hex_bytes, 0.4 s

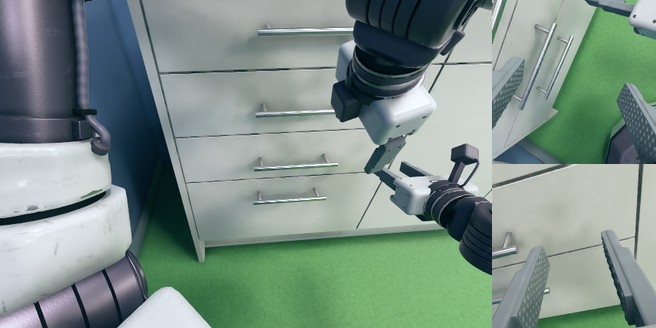R 305 342 376, -8 31 95, 100 0 8, 50. L 169 209 296, 23 87 43, 25 37 -89, 90. Head 40 41. Camera 415, 0 66 75, 100 0 0

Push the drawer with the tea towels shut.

done
